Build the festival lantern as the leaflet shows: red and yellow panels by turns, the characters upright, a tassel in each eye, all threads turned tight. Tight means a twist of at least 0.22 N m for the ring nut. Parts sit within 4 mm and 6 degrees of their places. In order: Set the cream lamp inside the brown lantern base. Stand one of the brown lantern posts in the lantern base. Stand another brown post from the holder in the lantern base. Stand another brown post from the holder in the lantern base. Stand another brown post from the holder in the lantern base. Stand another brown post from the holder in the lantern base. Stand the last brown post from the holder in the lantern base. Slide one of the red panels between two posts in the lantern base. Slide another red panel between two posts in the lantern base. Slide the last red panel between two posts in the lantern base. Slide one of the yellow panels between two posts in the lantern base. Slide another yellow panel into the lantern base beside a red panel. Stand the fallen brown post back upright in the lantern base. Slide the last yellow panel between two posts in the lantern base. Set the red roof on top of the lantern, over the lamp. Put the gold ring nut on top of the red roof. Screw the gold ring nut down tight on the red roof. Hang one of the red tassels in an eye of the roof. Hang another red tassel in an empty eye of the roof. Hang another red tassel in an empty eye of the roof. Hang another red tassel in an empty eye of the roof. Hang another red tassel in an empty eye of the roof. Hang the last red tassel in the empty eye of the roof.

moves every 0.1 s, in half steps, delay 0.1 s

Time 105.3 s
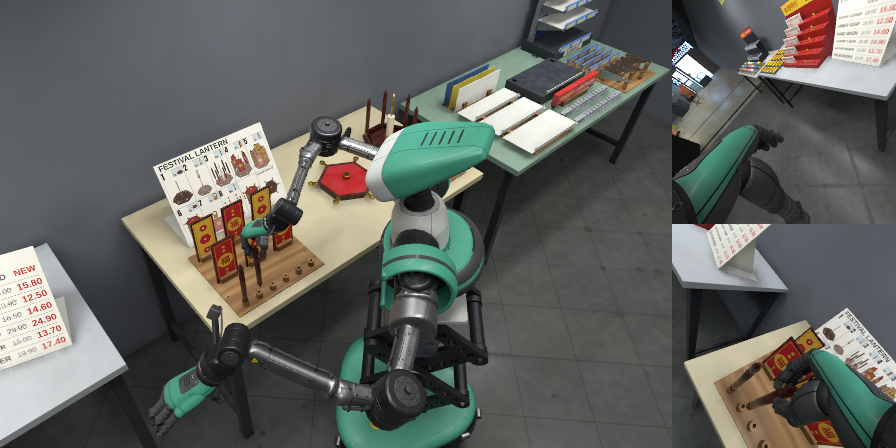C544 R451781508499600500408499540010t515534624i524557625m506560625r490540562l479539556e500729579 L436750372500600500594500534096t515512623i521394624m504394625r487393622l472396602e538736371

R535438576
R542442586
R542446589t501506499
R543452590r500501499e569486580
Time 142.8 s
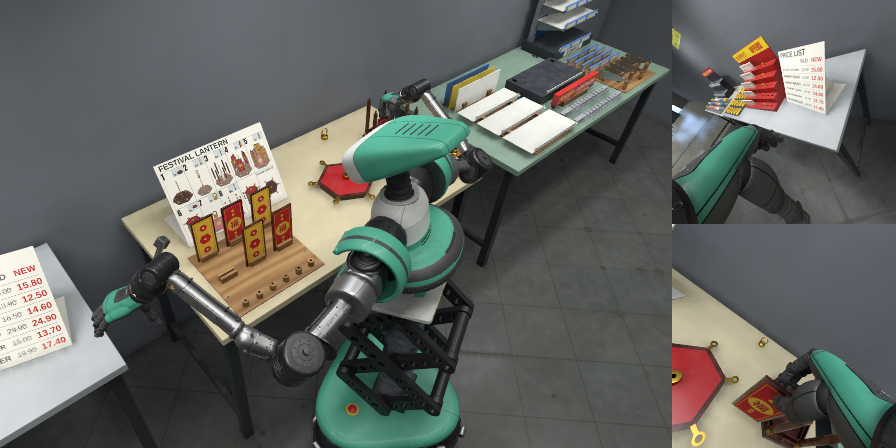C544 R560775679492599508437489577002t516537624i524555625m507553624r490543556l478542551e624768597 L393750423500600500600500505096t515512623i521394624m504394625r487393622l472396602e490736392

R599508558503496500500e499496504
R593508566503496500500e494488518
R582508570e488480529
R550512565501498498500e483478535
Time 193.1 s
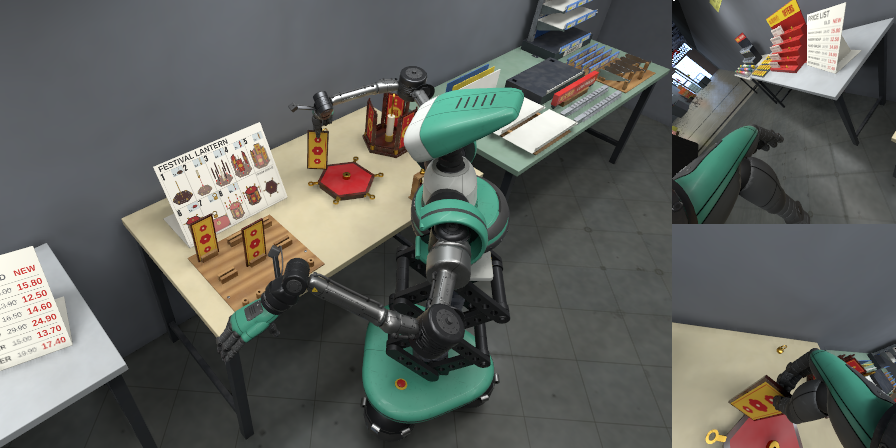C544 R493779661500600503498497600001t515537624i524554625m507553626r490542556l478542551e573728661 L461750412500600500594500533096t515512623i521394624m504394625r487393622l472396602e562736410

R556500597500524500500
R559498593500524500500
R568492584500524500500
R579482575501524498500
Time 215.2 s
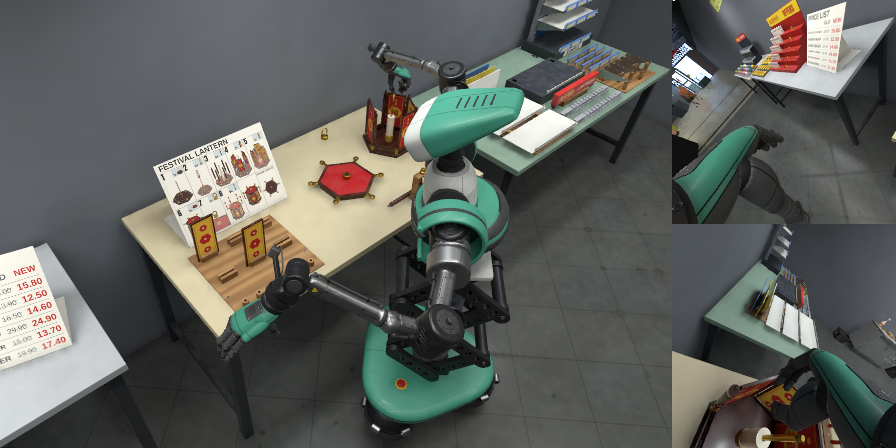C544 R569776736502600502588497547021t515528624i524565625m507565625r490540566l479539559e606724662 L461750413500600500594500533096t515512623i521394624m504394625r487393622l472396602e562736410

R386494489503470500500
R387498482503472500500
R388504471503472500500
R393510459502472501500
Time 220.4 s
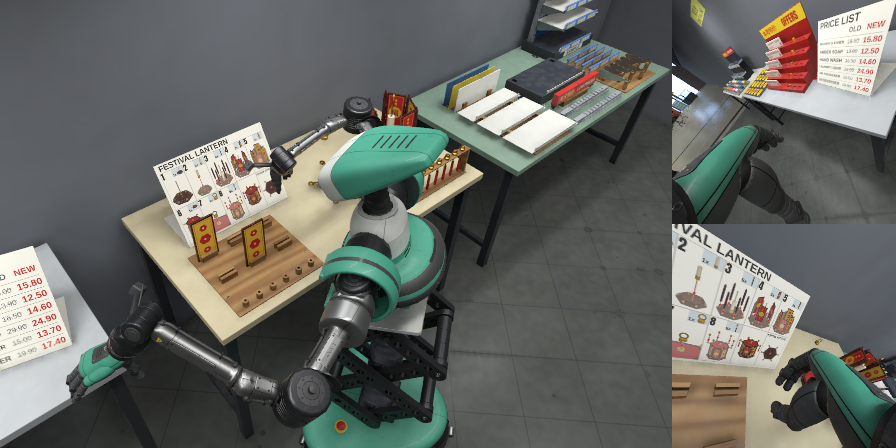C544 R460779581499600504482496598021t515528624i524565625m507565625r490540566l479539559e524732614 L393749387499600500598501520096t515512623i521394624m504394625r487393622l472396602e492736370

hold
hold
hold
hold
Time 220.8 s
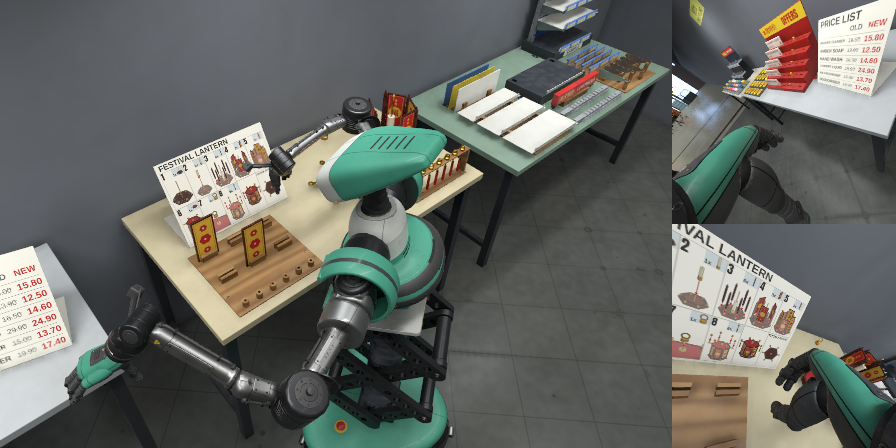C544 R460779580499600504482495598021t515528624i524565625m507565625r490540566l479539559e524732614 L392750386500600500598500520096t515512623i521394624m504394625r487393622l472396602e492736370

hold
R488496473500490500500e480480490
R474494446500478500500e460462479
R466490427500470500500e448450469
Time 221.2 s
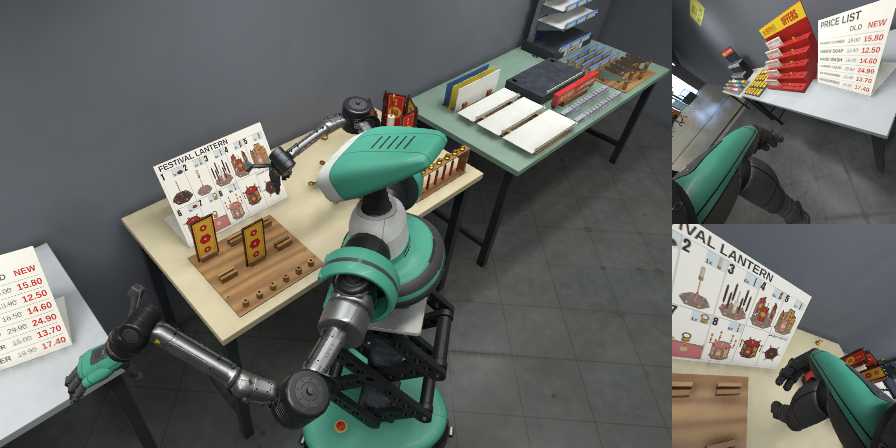C544 R459779578499600504480496598021t515528624i524565625m507565625r490540566l479539559e523731614 L392750386500600500598500520096t515512623i521394624m504394625r487393622l472396602e492736370

R463492420500466500500e447452464 Le498502499
R460490418502464501500e447466464
R460492418502464501500e445478460
R460496418500466500500e448486462
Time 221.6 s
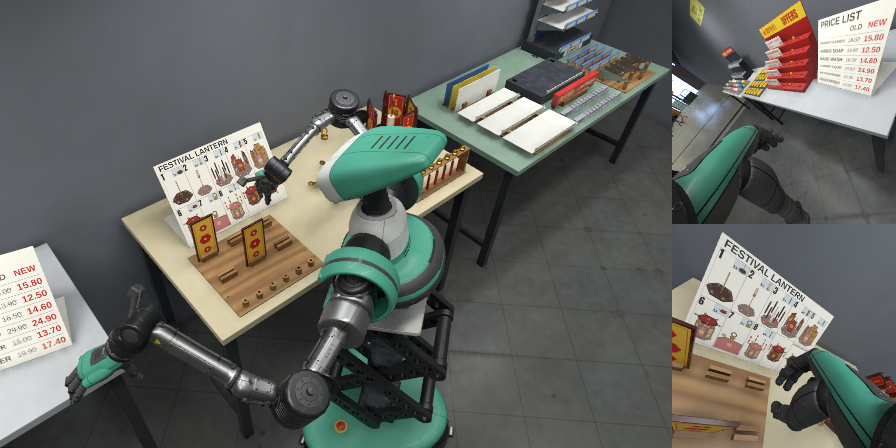C544 R451777562498600505457494590021t515528624i524565625m507565625r490540566l479539559e511721607 L392750386500600500598500520096t515512623i521394624m504394625r487393622l472396602e492736370

R464500423500468500500e453492463
R473512441499474502500e465502473
R483520461499482502500e478504483
R491520483
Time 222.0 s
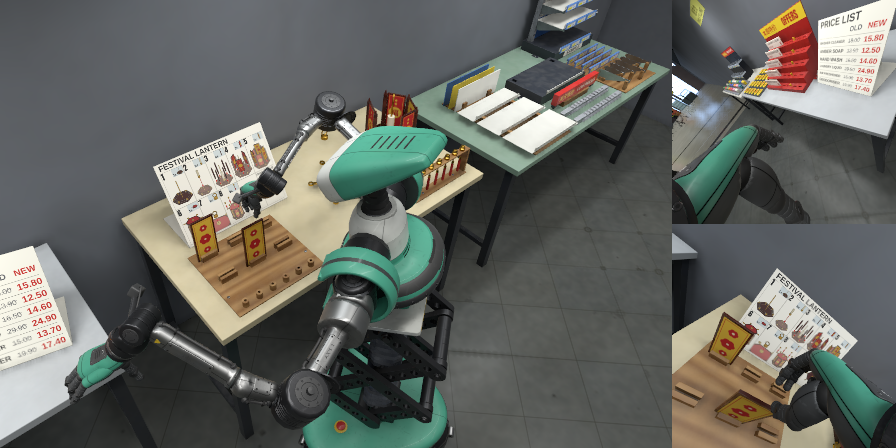C544 R443778546497600505438494578021t515528624i524565625m507565625r490540566l479539559e501720599 L392750386500600500598500520096t515512623i521394624m504394625r487393622l472396602e492736370

R497512495
hold
hold
hold
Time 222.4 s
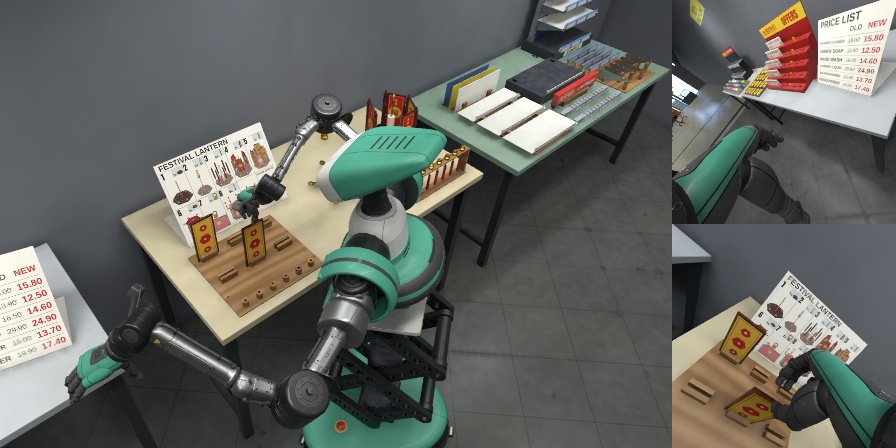C544 R442781544496600505435494576021t515528624i524565625m507565625r490540566l479539559e499721597 L392750386500600500598500520096t515512623i521394624m504394625r487393622l472396602e492736370

R501518498
R502536497
R502542497
R501536498
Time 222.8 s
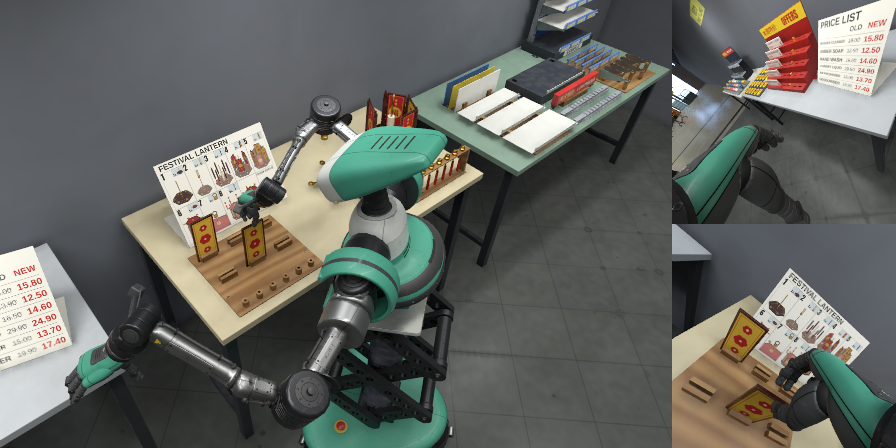C544 R442785543496600505435494576021t515528624i524565625m507565625r490540566l479539559e498722597 L392750386500600500598500520096t515512623i521394624m504394625r487393622l472396602e492736370

R501524498
hold
hold
Rt500503500i500497500m500498500
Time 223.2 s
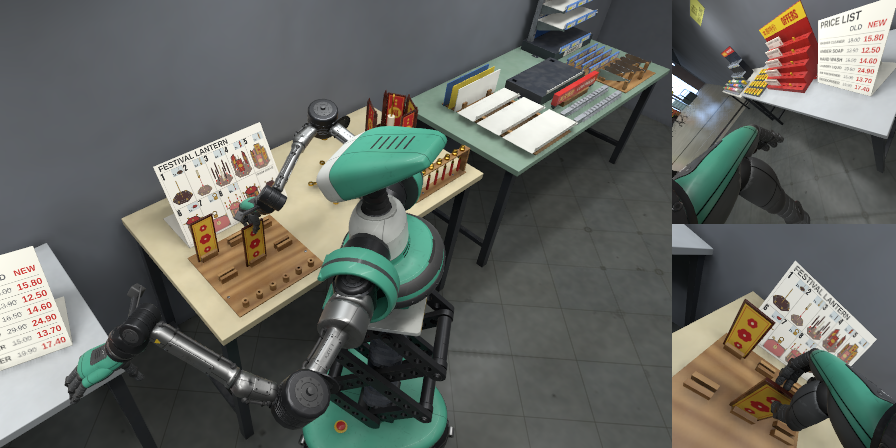C544 R442790543496600505435494576021t515528624i524565625m507565625r490540566l479539559e497725597 L392750386500600500598500520096t515512623i521394624m504394625r487393622l472396602e492736370

Rt500505500i500495500m500496500
Rt500505500i500495500m500496500
Rt500505500i500495500m500496500
Rt500505500i500495500m500496500
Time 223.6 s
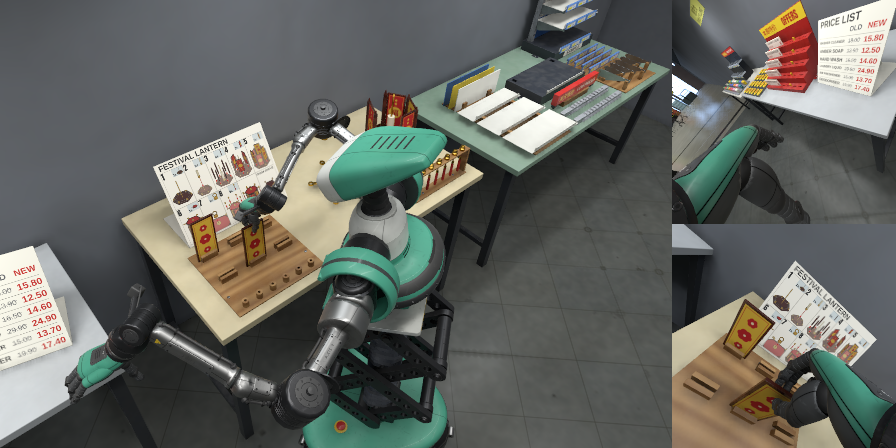C544 R442790543496600505435494576012t515533624i524560626m507561625r490540566l479539559e497725597 L392750386500600500598500520096t515512623i521394624m504394625r487393622l472396602e492736370

Rt500505500i500494500m500495500
Rt500505500i500494500m500495500
Rt500501500i500497500m500495500
Rt500503499i499497499m500499500
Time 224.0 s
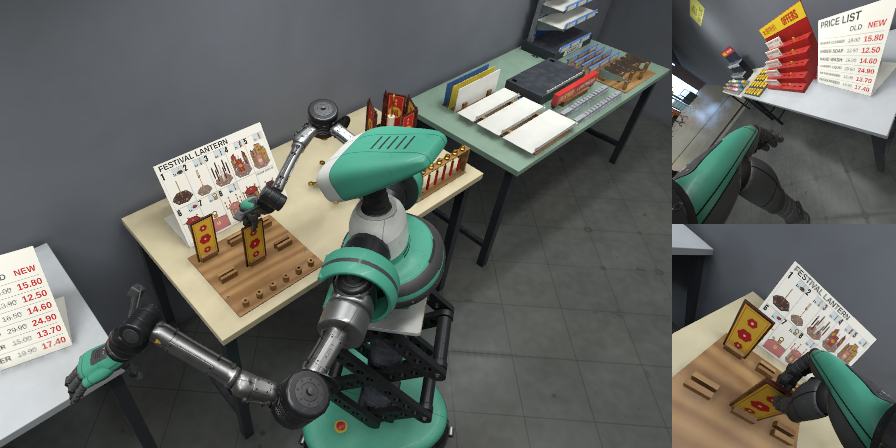C544 R442790543496600505435494576003t515537625i524555626m507556625r490540566l479539559e497725597 L392750386500600500598500520096t515512623i521394624m504394625r487393622l472396602e492736370

Rt501508497i499496498m499499499r500500499
Rt501513496i499495498m499497498r500500497l500500498
Rt501513495i499493497m499495497l501500497
Rt501512496r500500497
Rr500500497l501501497
Ri498493498r500500497
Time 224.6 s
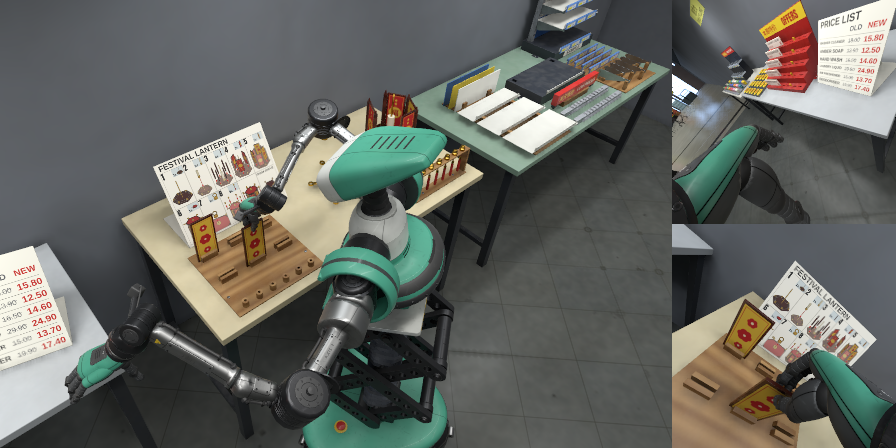C544 R442790543496600505435494576001t515538624i525554626m506555625r490540564l479539557e497725597 L392750386500600500598500520096t515512623i521394624m504394625r487393622l472396602e492736370

hold
Rt501512496r500500497l500500498
R500494500
R500472500
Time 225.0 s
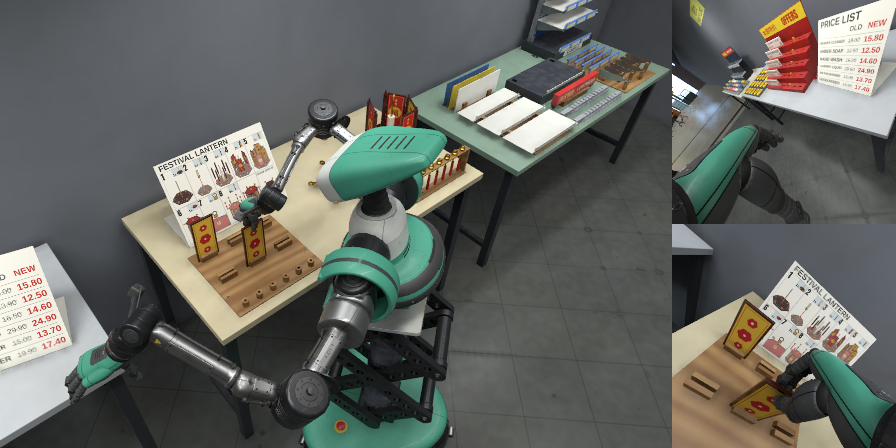C544 R442790543496600505435494576001t515538624i524554626m506555625r491540559l479540554e497725597 L392750386500600500598500520096t515512623i521394624m504394625r487393622l472396602e492736370

R501448506i498493497r499501498l500501498e513474506
R511444529500504500500e529472518
R521450555500510500500
R530462582500514500500r500501499l500501499
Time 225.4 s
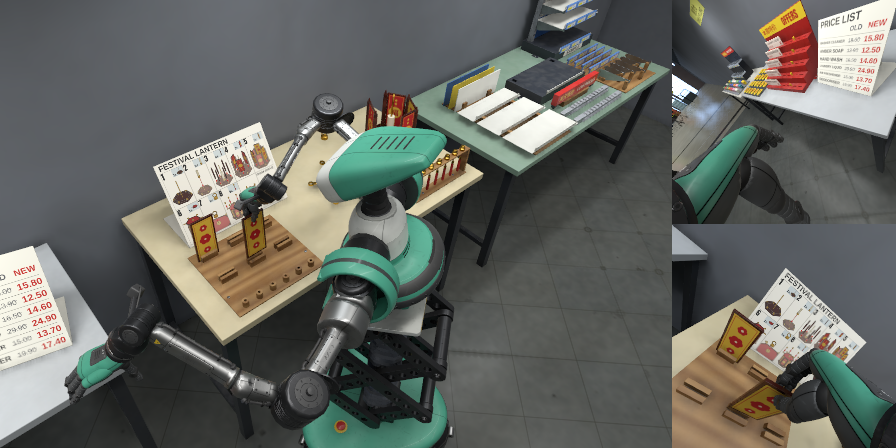C544 R443780547496600505437494577001t515538624i524554626m506555625r490541557l479541551e501721599 L392750386500600500598500520096t515512623i521394624m504394625r487393622l472396602e492736370

R533476600500516500500
R535484607502518501500
R538490607503518500500r500501499e590518548
R538492607503518500500e593518540
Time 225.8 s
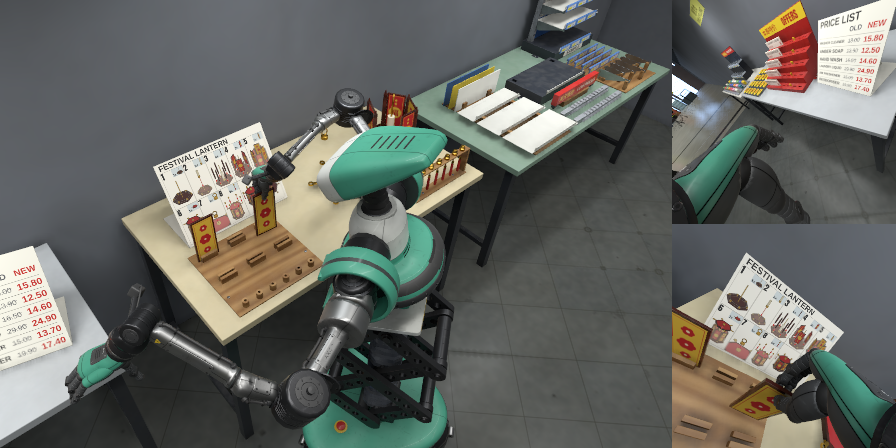C544 R451775568496600505447493584001t515538624i524554626m506555625r490542556l478541551e517723610 L392750386500600500598500520096t515512623i521394624m504394625r487393622l472396602e492736370

R538494607500518500500e592526532
R540496605500516500500e594534526
R542494605502516501500e592534516
R548496604503518500500
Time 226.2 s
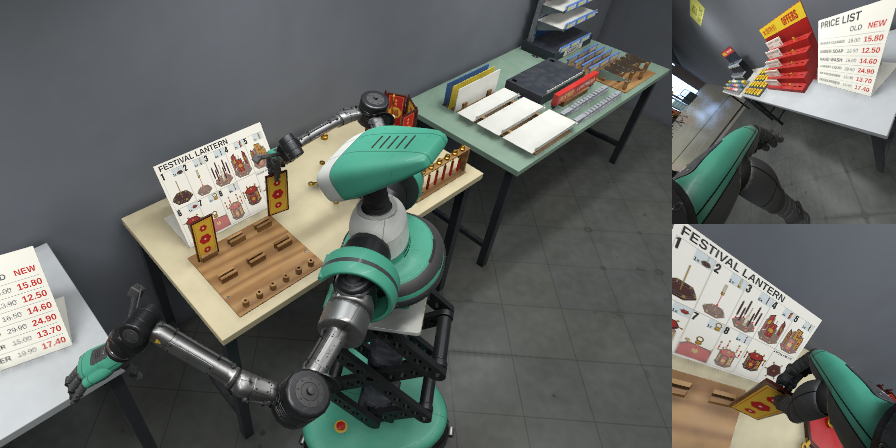C544 R459774591497600506457493590001t515538624i524554626m506555625r490542556l478541551e537728617 L392750386500600500598500520096t515512623i521394624m504394625r487393622l472396602e492736370

R553496600503518500500
R557498596503518500500
R562500592502518501500
R569500590502516501500
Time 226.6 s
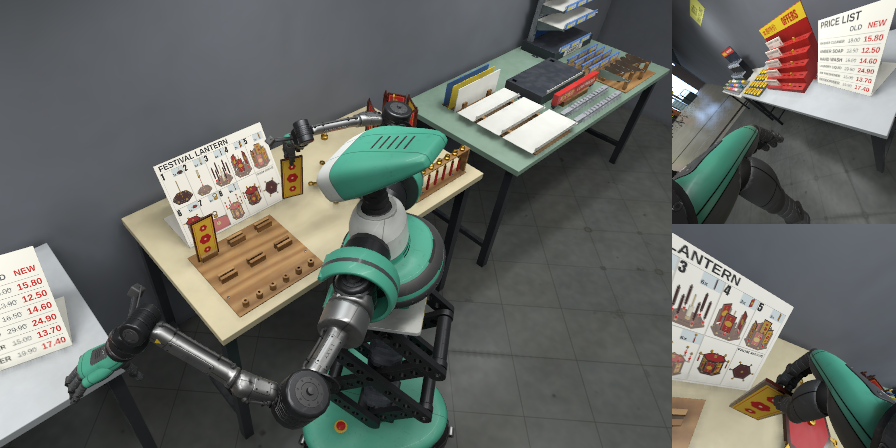C544 R471774612498600507470492595001t515538624i524554626m506555625r490542556l478541551e557737618 L392750386500600500598500520096t515512623i521394624m504394625r487393622l472396602e492736370

R573498588503516500500
R577500583503518500500e573548471
R579502580503518500500e569546468
R581502579502518501500e567538464
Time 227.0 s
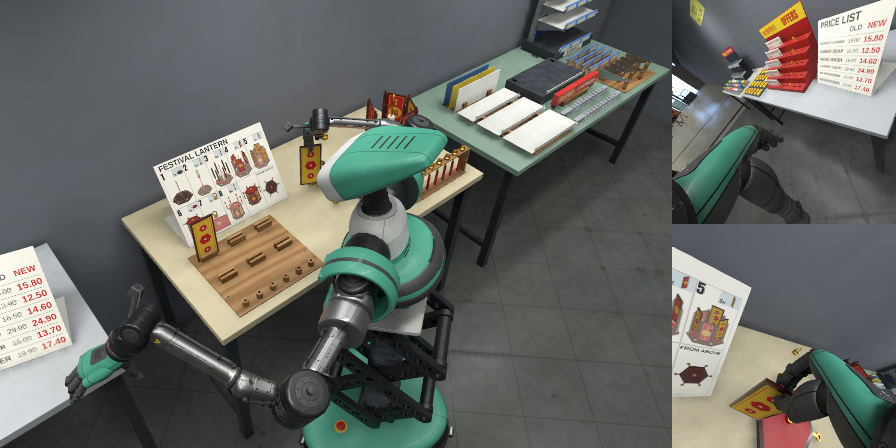C544 R488774630498600508482492598001t515538624i524554626m506555625r490542556l478541551e574746613 L392750386500600500598500520096t515512623i521394624m504394625r487393622l472396602e492736370

R581500579503518500500e558528465
R581500579503516500500e548528464
R583502578503516500500
R583502578502518501500
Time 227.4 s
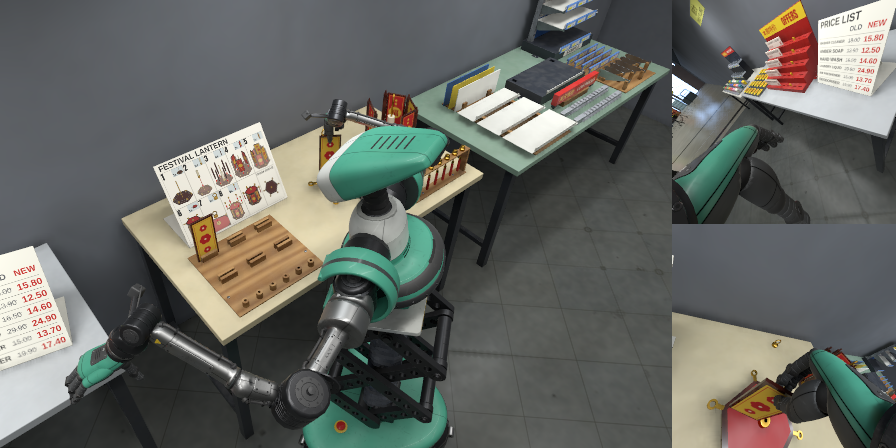C544 R505775647500600509494491599001t515538624i524554626m506555625r490542556l478541551e587754605 L392750386500600500598500520096t515512623i521394624m504394625r487393622l472396602e492736370

R583502578502518501500
R583504578503518500500e525514474
R583506578503518500500e520514478
R583508578503518500500e518510481
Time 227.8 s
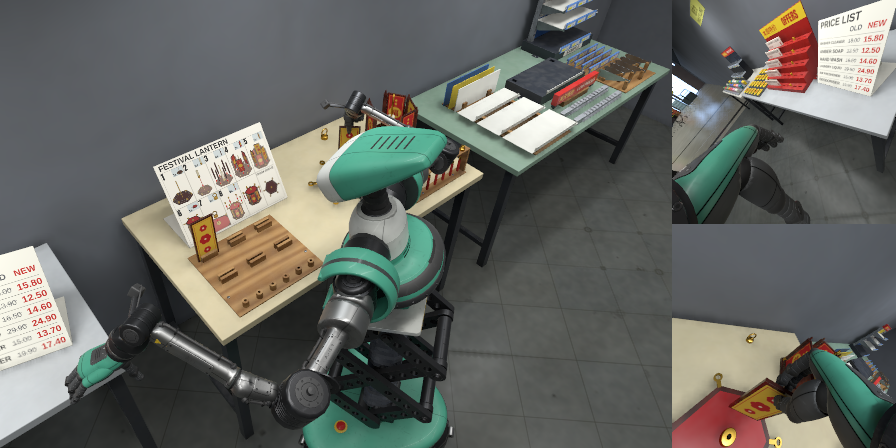C544 R524775663501599510507490599001t515538624i524554626m506555625r490542556l478541551e595757599 L392750386500600500598500520096t515512623i521394624m504394625r487393622l472396602e492736370

R583510578501518498500e513504487
R583508578501518498500e505504494
R585508577503518500500
R585508577503518500500
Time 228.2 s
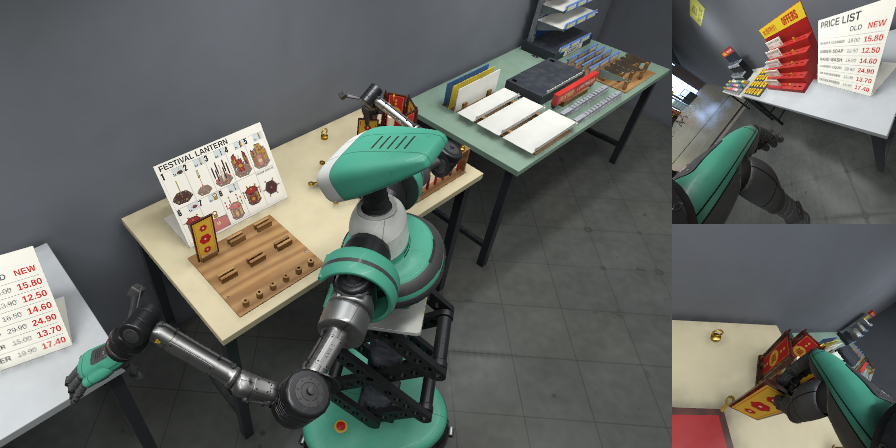C544 R540777678502599510518490598001t515538624i524554626m506555625r490542556l478541551e597758596 L392750386500600500598500520096t515512623i521394624m504394625r487393622l472396602e492736370

R580510576503516500500
R560512570503512500500
R538512558
R516510538503502500500
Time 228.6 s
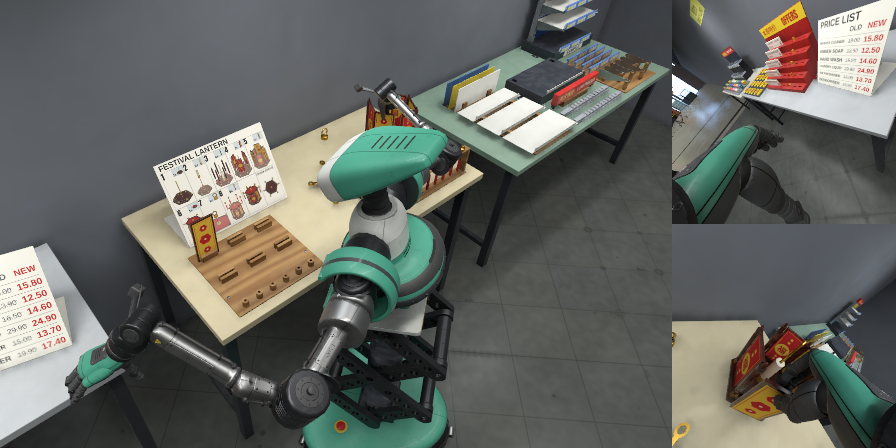C544 R557780694503599510529489595001t515538624i524554626m506555625r490542556l478541551e596757597 L392750386500600500598500520096t515512623i521394624m504394625r487393622l472396602e492736370

R505506519
R499500507e495504503
Re496506502
hold
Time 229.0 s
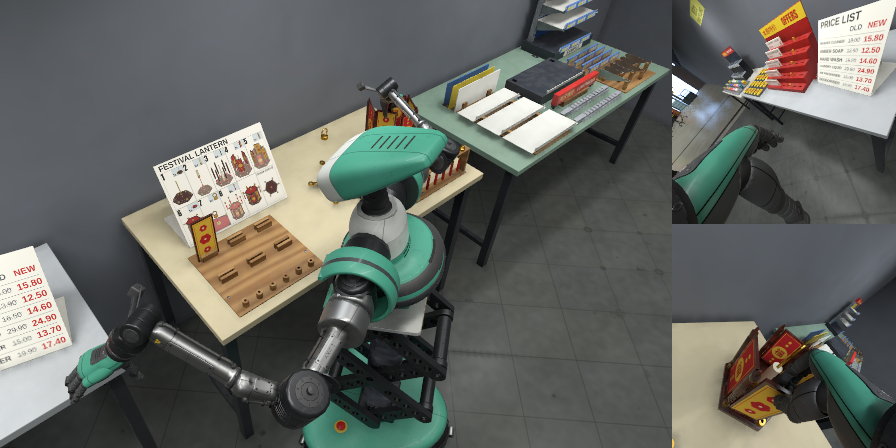C544 R559781698503599511530488595001t515538624i524554626m506555625r490542556l478541551e595756599 L392750386500600500598500520096t515512623i521394624m504394625r487393622l472396602e492736370

hold
hold
R503496492
R507492488
R506492489500502500500
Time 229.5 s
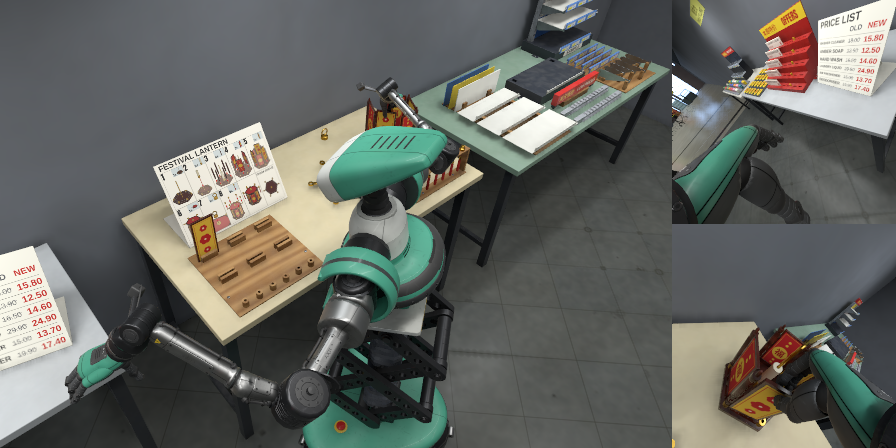C544 R559781698504599512530488595001t515538624i524554626m506555625r490542556l478541551e595757598 L392750386500600500598500520096t515512623i521394624m504394625r487393622l472396602e492736370

R502494494
hold
hold
hold
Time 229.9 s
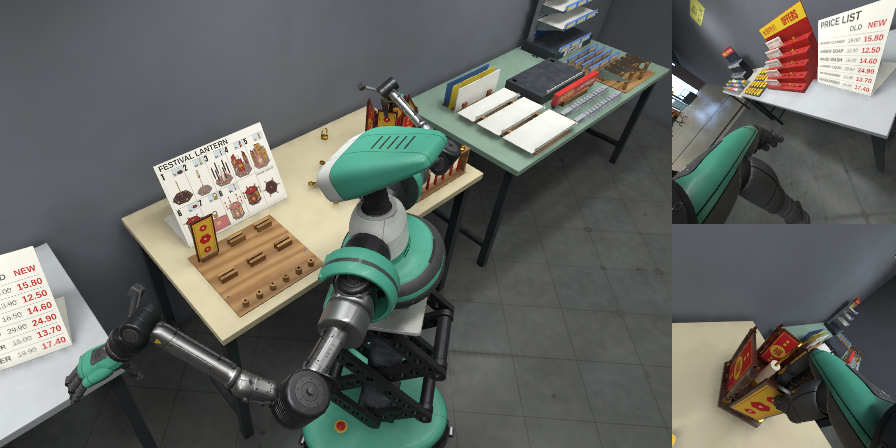C544 R560780696504599512530488594001t515538624i524554626m506555625r490542556l478541551e596757598 L392750386500600500598500520096t515512623i521394624m504394625r487393622l472396602e492736370

hold
Rt502512496i498492497m500495498
hold
hold
R505506497503506502500
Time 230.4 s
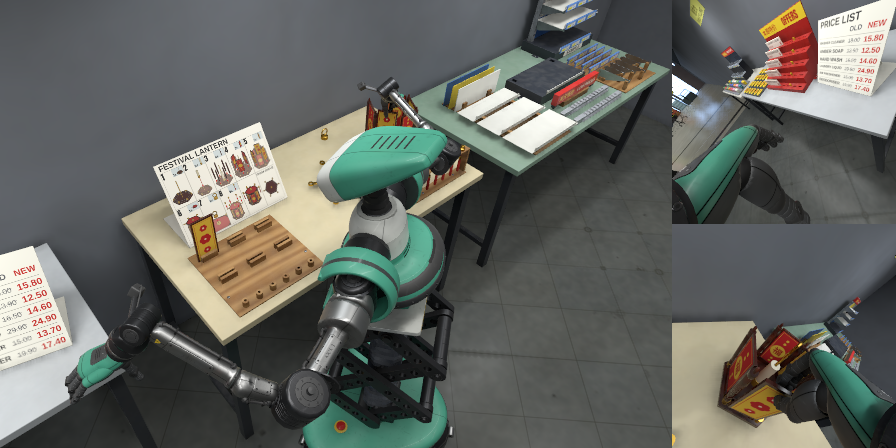C544 R560780696504599511530488594001t515538624i524553626m506555625r490542556l478541551e596757598 L392750386500600500598500520096t515512623i521394624m504394625r487393622l472396602e492736370

R509510495505512504500
R509510502505510504500
R504506511
R504504514500502500500
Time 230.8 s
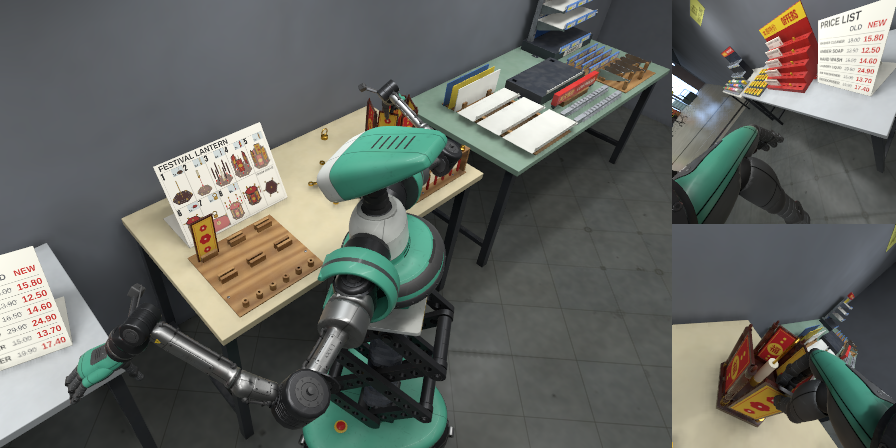C544 R561781696502599514536486592001t515538624i524553626m506555625r490542556l478541551e597758596 L392750386500600500598500520096t515512623i521394624m504394625r487393622l472396602e492736370

R503504512
R501506508
R500508503
R500510500
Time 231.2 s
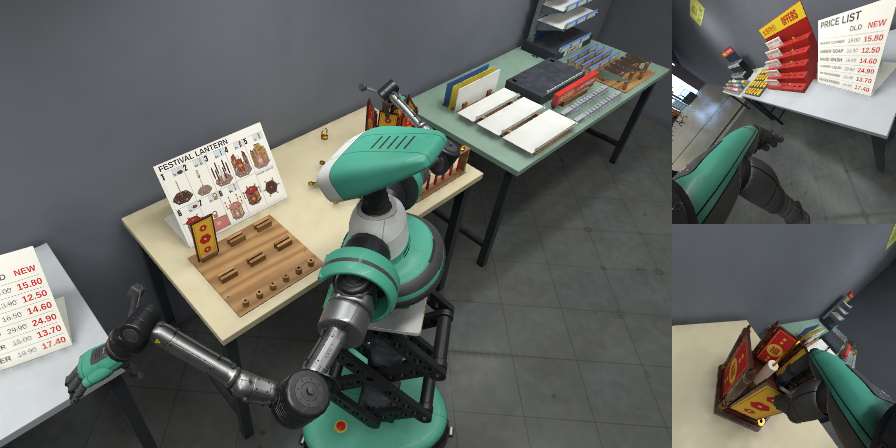C544 R561782699503599514537486592001t515538624i524553626m506555625r490542556l478541551e595757598 L392750386500600500598500520096t515512623i521394624m504394625r487393622l472396602e492736370

R501508498
hold
R500504500
hold
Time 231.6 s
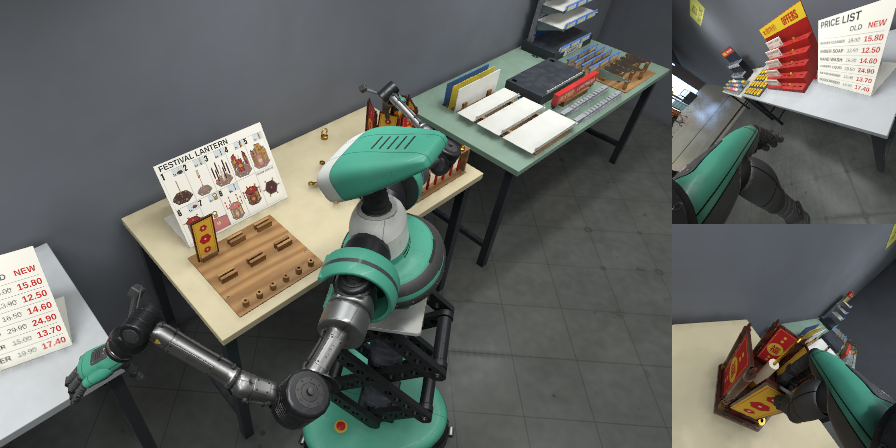C544 R562784699503599514537486592001t515538624i524553626m506555625r490542556l478541551e596758597 L392750386500600500598500520096t515512623i521394624m504394625r487393622l472396602e492736370

hold
R499500502
R500496503500502500500
R502496501
R504498498498502499500
hold
